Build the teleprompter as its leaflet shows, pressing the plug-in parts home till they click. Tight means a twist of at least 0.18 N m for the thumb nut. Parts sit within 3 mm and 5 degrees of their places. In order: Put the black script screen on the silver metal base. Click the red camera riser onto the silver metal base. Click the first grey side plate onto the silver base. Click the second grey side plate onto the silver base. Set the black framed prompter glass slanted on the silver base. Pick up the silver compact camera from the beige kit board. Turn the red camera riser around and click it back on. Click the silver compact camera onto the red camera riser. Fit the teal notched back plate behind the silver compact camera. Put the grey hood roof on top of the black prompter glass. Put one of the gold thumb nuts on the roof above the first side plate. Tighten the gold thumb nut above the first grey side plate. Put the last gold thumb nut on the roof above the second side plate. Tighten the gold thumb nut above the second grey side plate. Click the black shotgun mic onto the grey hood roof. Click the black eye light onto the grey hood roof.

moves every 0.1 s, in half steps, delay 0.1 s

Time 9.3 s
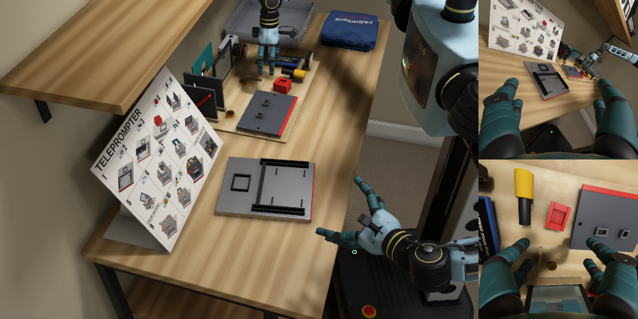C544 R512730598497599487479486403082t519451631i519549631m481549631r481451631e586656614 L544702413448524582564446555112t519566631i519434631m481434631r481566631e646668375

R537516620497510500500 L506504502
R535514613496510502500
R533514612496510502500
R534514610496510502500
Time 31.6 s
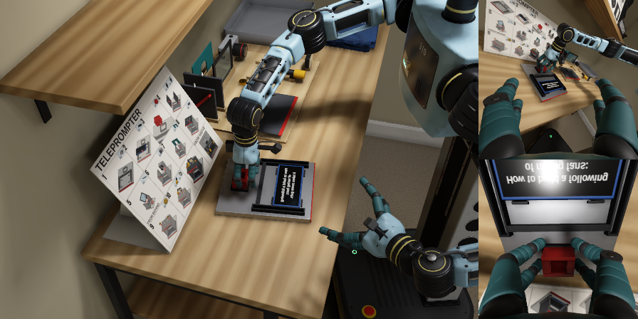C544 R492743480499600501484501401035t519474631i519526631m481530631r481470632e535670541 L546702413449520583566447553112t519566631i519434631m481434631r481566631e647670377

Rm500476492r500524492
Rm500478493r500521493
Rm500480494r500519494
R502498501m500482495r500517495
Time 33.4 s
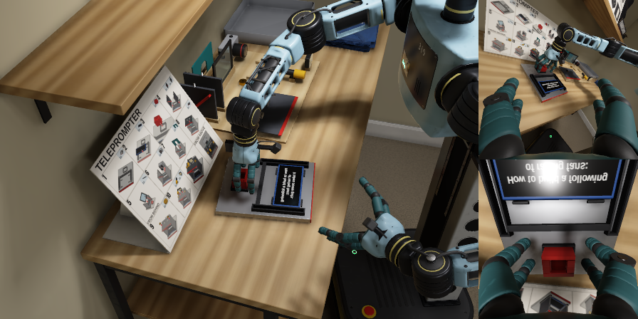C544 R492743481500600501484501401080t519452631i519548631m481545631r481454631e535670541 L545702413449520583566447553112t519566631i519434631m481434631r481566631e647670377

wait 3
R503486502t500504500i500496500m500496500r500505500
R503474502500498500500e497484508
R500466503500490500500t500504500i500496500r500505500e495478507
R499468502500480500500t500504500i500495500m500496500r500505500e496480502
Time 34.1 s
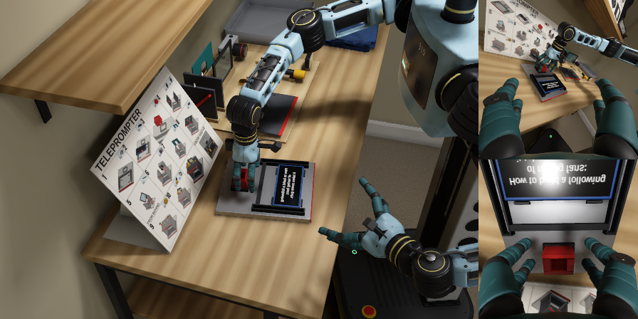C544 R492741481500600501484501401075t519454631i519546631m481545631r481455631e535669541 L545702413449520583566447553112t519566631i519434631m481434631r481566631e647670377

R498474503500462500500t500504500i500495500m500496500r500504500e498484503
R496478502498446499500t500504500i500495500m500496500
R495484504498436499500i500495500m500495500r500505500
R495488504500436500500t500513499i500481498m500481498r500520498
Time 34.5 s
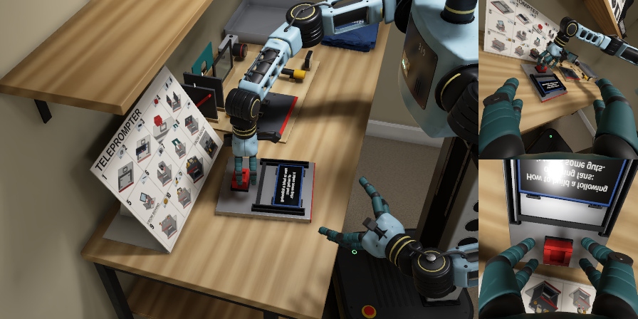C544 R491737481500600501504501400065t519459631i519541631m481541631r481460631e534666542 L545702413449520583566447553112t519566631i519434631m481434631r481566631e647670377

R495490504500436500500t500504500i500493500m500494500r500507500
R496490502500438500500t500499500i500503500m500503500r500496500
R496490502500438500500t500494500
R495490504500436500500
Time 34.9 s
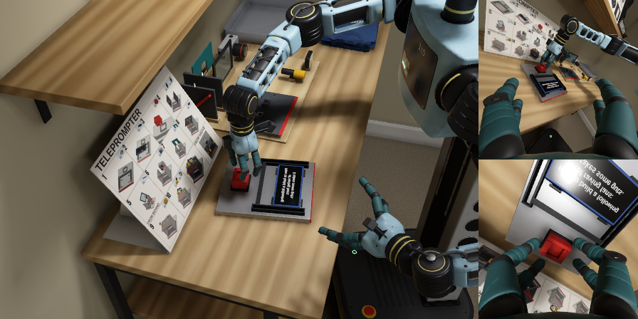C544 R490735481500600500543500410050t519465631i519532631m481533631r481469631e534665542 L545702413449520583566447553112t519566631i519434631m481434631r481566631e647670377

R495490504500436500500e501492498
R495490504500436500500e499492494
R495490504500438500500e499490494
R495492504500438500500
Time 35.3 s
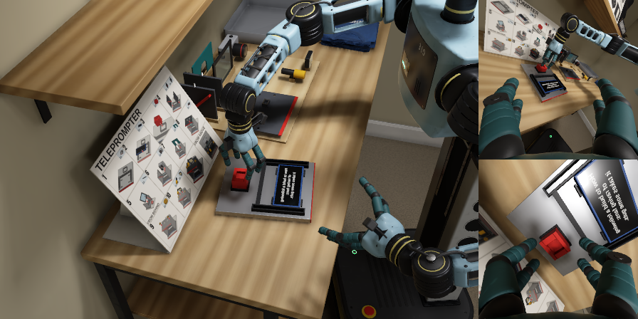C544 R489733481500600500574500433061t519461631i519538631m481539631r481461631e534664542 L545702413449520583566447553112t519566631i519434631m481434631r481566631e647670377

R495492504500434500500
R495494504498432499500
R498498503500444500500
R499504502500462500500
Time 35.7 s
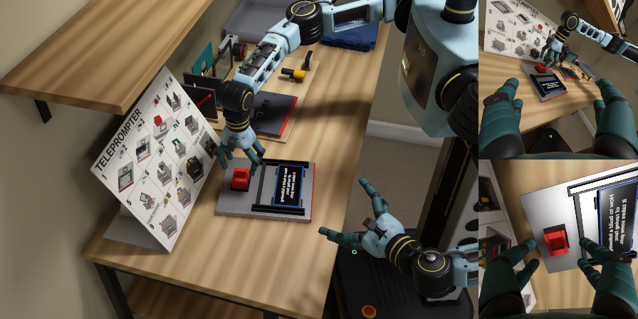C544 R487732482500600500594500467061t519461631i519538631m481539631r481461631e534664541 L545702413449520583566447553112t519566631i519434631m481434631r481566631e647670377

R500510503
R500512503
R502510504
R503504502499500502500
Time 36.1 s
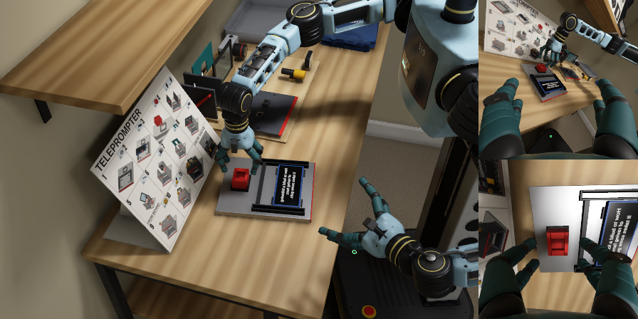C544 R487733482500600500599500484061t519461631i519538631m481539631r481461631e534665540 L545702413449520583566447553112t519566631i519434631m481434631r481566631e647670377

hold
hold
hold
R499518502t500504500i500497500m500496500r500504500
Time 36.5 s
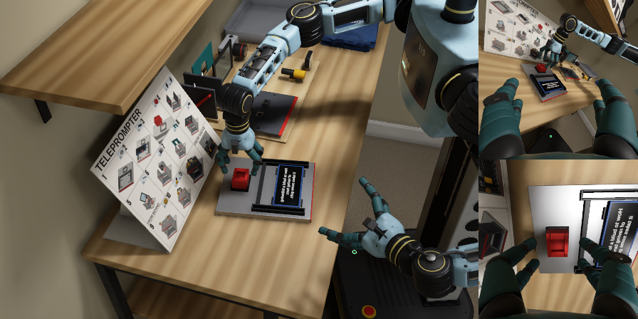C544 R487734482500600500599500484061t519461631i519538631m481539631r481461631e534665541 L545702413449520583566447553112t519566631i519434631m481434631r481566631e647670377

R497538500t500508500i500487499m500488499r500513499
R499552502t500503500i500497500m500496500r500503500
R502550501t500511498i500484497m500484497r500516497
R502532501t500498500i500504500m500503500r500496500
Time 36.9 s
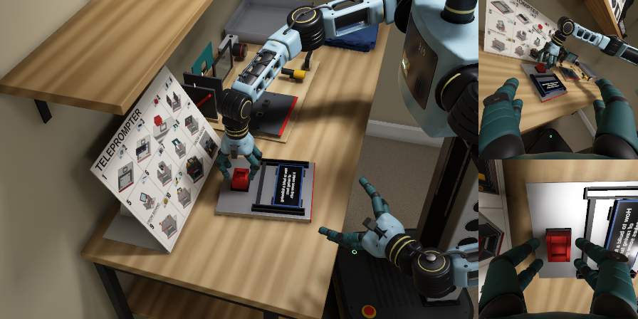C544 R487740482500600500599500484049t519466631i519531631m481532631r481468631e535668539 L545702413449520583566447553112t519566631i519434631m481434631r481566631e647670377

hold
Rm500508501
R503500502
Rm500502500
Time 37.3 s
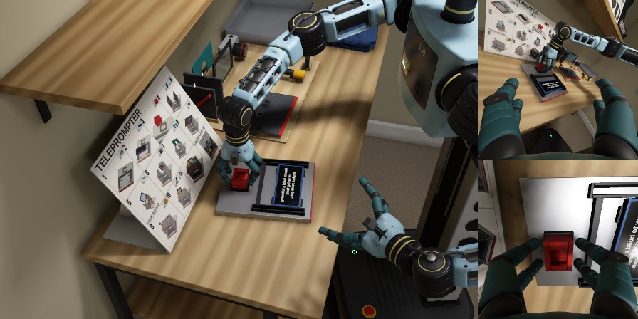C544 R487744481500600500599500484051t519466631i519533631m481532631r481467631e536670538 L545702413449520583566447553112t519566631i519434631m481434631r481566631e647670377

hold
Rt500505500i500495500m500495500r500505500
hold
Rt500505500m500495500
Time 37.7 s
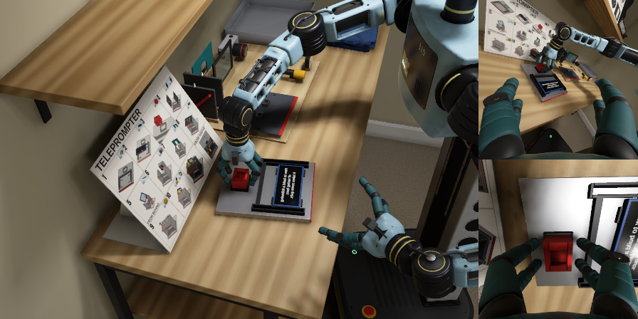C544 R487744482500600500599500484053t519465631i519535631m481535631r481465631e536670538 L545702413449520583566447553112t519566631i519434631m481434631r481566631e647670377

Rt500505500i500495500m500495500r500505500
Rt500505500i500495500m500495500r500505500
Rt500505500i500495500m500495500r500505500
Rt500505500i500495500m500495500r500505500
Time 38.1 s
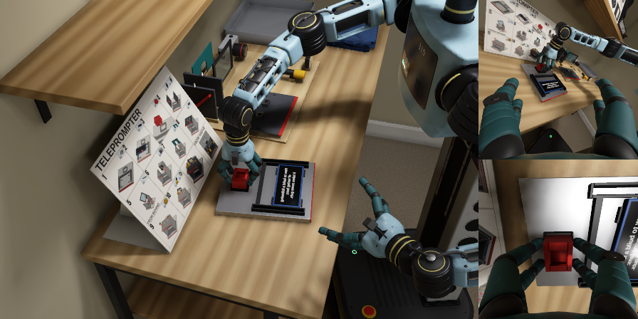C544 R487744482500600500599500484039t519473631i519528631m481528631r481472631e536670538 L545702413449520583566447553112t519566631i519434631m481434631r481566631e647670377

Rt500500499i500501500m500499500r500505500
Rt500506498i500490498m500490497r500509498
Rt500518494i500472490m500472489r500527490
Rt500529488i500457478m500457477r500540478
Rt500531486i500455474m500455474r500544474
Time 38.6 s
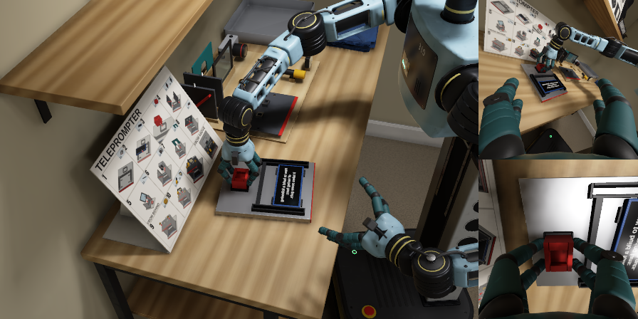C544 R487744482500600500599500484035t519475630i519526631m481526631r481475631e536670538 L545702413449520583566447553112t519566631i519434631m481434631r481566631e647670377

Rt500530486r500543475
R502502501
R502508501t500529487
R502512501
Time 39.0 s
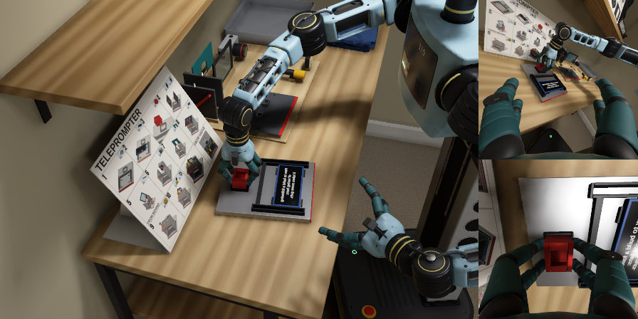C544 R487744482500600500599500484033t519476630i519525631m481525631r481476630e536670538 L545702413449520583566447553112t519566631i519434631m481434631r481566631e647670377

R502516501
R502520501
R502524501
hold
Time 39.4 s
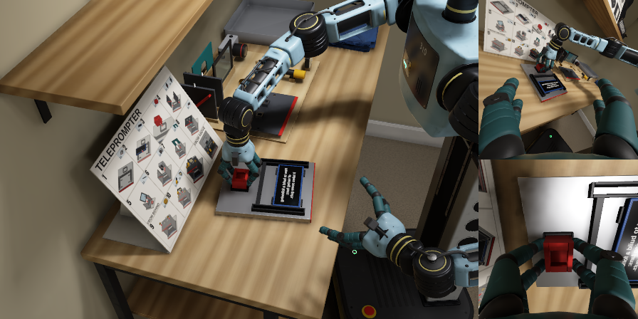C544 R487745481500600500599500483033t519476630i519525631m481525630r481476630e536670537 L546702413449520583566447553112t519566631i519434631m481434631r481566631e647670377

hold
R500510503
R500500503e496492502
R500494503
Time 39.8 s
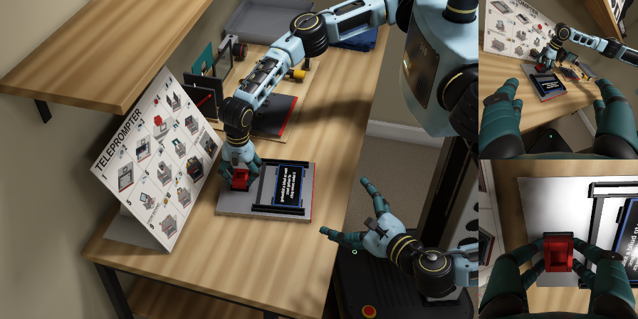C544 R487745481500600500599500484033t519476630i519525631m481525630r481476630e536671537 L546702413449520583566447553112t519566631i519434631m481434631r481566631e647670377

R502490501500498500500
R502490501
hold
hold
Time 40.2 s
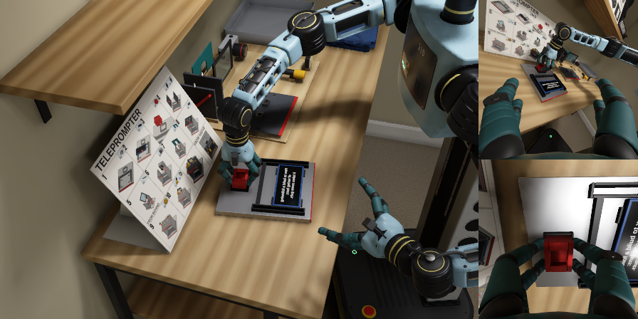C544 R487744481501600500599499484033t519476630i519525631m481525630r481476630e535669538 L545702413449520583566447553112t519566631i519434631m481434631r481566631e647670377

R502494501t500516495i500475491m500475491r500524491
R502498501500500500500t499500500i500499500m500499500r500500499
Rt500498500i500502500m500502500r500498500
R502496501t500496500i500504500m500504500r500496500
R502484501t500494500i500506500m500506500r500494500
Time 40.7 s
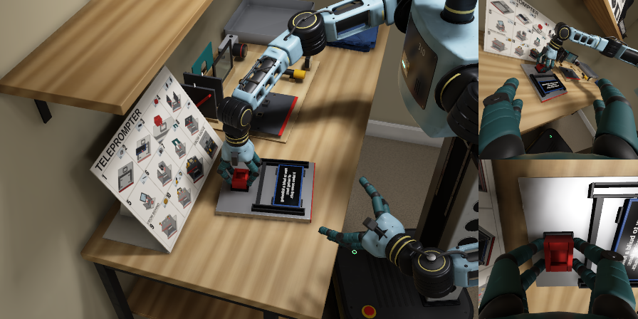C544 R487744481501600500599499484037t518474630i519527631m481527631r481474631e535669537 L546702413449520583566447553112t519566631i519434631m481434631r481566631e647670377

R502468504t500493501i500506500m500506500r500493501
R500450510499504502500t500495501i500503500m500504500r500495501
R498438523499510502500
R490440552496526502500
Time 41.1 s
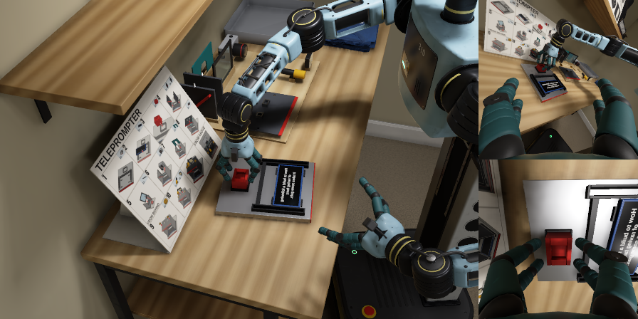C544 R487740482500600500599500483049t518467631i519533631m481533631r481468631e535667539 L545702413449520584566447553112t519566631i519434631m481434631r481566631e647670377

R485448580494542501500
R479456603492554501500e499476595
R475458610492558501500e506474595
R476460613492560504500
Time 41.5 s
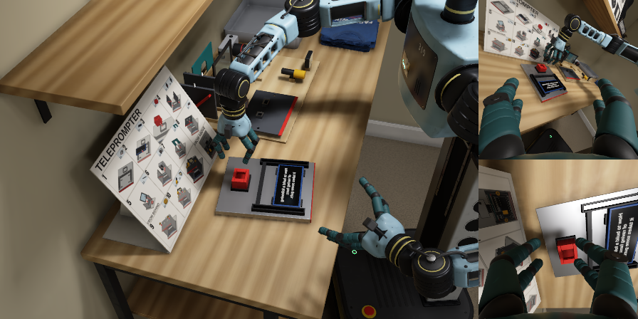C544 R484730493498600497593501463050t518467631i519533631m481533631r481467631e534663553 L545702413449520584566447553112t519566631i519434631m481434631r481566631e647670377

R475462615494562505500
R474462616494566505500
R471464620494568505500
R472464622494570508500
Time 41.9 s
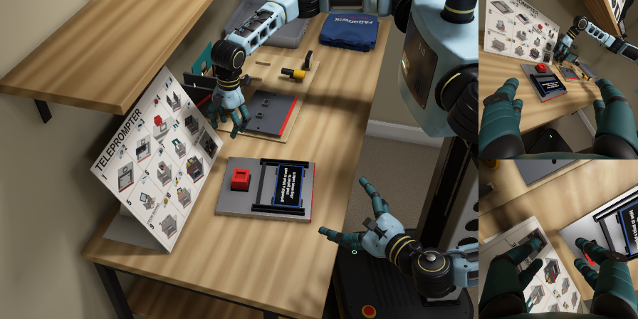C544 R479724510493600494576501435050t518467631i519533631m481533631r481467631e537659570 L545702413449520584566447553112t519566631i519434631m481434631r481566631e647670377

R469466623494572508500e533480568
R469468623496570509500
R467472619497568508500
R466476616499566509500
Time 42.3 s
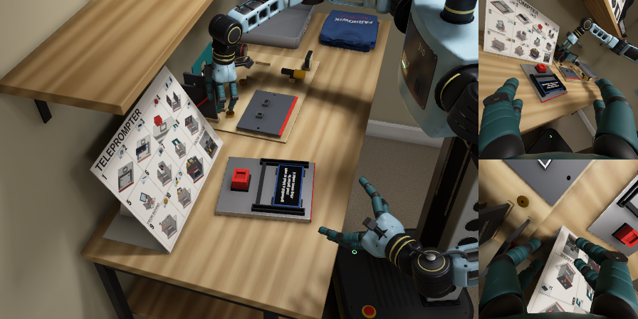C544 R473717535485599495536500407050t518467631i519533631m481533631r481467632e543656583 L545702413449520584566447553112t519566631i519434631m481434631r481566631e647670377

R468480614500566510500
R466482616500566510500
R465484615500564510500
R469492598501554508500
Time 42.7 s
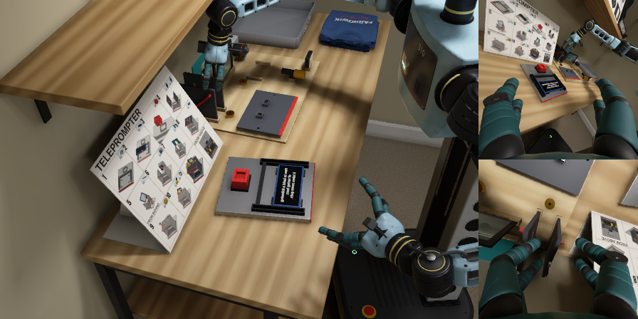C544 R467713555479598501496500400050t518467631i519533631m481533631r481467632e547655589 L545702413449520583566447553112t519566631i519434631m481434631r481566631e647670377

R477500577503542507500e502498501
R488508545502526504500e497494498
R495512521e500502497
R498510506e501504498
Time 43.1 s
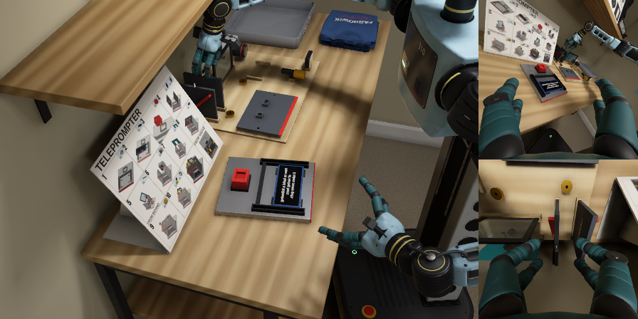C544 R462713570476597508468500405050t518467631i519533631m481533631r481467632e548655590 L545702413449520583566447553112t519566631i519434631m481434631r481566631e647670377

hold
hold
R503500500
hold
hold
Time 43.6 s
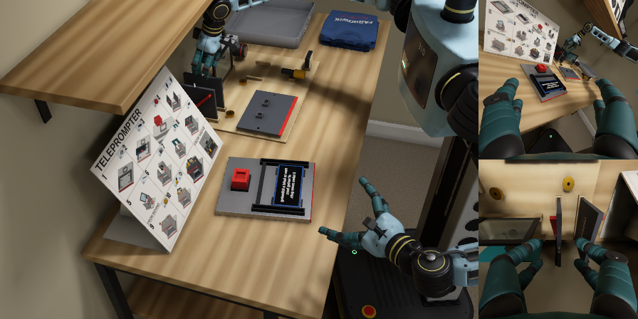C544 R461714571476597508467500406050t518467631i519533631m481533631r481467632e547655590 L545702413449520583566447553112t519566631i519434631m481434631r481566631e647670377

hold
hold
R503498500
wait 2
R497518500t500506500i500494500m500494500r500506500
R493534503t500512500i500488500m500488500r500512500
R490546503499500502500t500512500i500488500m500488500r500512500
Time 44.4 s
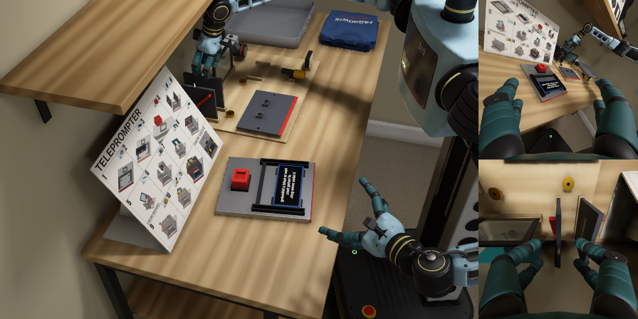C544 R461716571476597509467500406045t518470631i519531631m481531631r481469632e547655589 L546702413449520583566447553112t519566631i519434631m481434631r481566631e647670377

R489546505t500504499i500493499m500494499r500507498
R490542503t500514495i500479492m500479493r500522492
R492536504t500504499i500494498m500494499r500507498
R496524502t500512496i500483494m500483494r500517494
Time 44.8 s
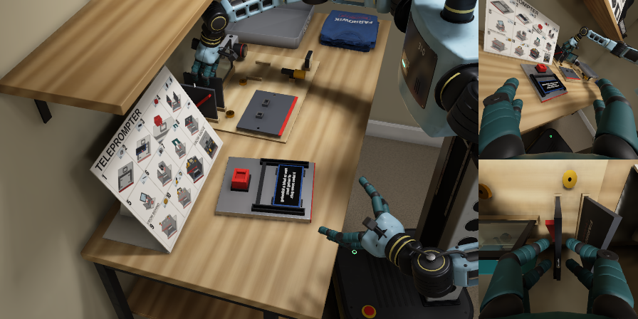C544 R459724571476597508467499406014t518483629i519514628m481515628r481486628e546659587 L545702413449520583566447553112t519566631i519434631m481434631r481566631e647670377

Rt500495502i500508503m500507503r500492503
Rt500495502m500508503r500491503
Rt500493503i500512504m500511504r500489504
Ri500506502m500506502r500494502
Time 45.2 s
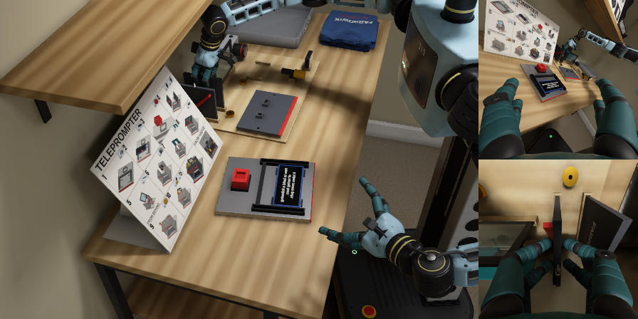C544 R458726571476597508467499406016t518483630i519515629m481515629r481485629e545660586 L546702413449520583566447553112t519566631i519434631m481434631r481566631e647670377

R502498501t500504501i500497501m500497501r500503501
Ri500496500m500495500
Rt500505500i500495500m500494500r500505500
Rt500506500i500495500m500494500r500506500
